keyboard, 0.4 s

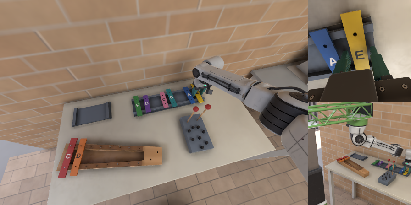R 275 614 432, 0 100 0, 98 0 21, 42. Base. Camera 1422, 0 86 51, 100 0 0

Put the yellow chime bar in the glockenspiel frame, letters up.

> x42
